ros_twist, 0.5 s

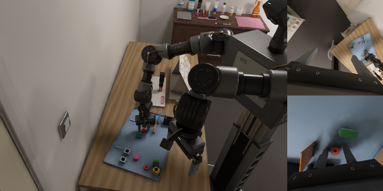R 429 -365 802, 0 0 -100, 96 -27 0, 47. L 609 177 1338, 0 0 -100, 0 -100 0, 110. Base. Camera 929 482 1952, -37 -65 -66, -89 46 5

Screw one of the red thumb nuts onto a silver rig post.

right_twist: {linear: {x: 0.000, y: 0.000, z: -0.002}, angular: {x: 0.00, y: 0.00, z: 0.00}}
right_gripper: {position: 0.016}
left_twist: {linear: {x: 0.000, y: 0.000, z: 0.000}, angular: {x: 0.00, y: 0.00, z: 0.00}}
left_gripper: {position: 0.110}
cmd_vel: {linear: {x: 0.000, y: 0.000}, angular: {z: 0.000}}
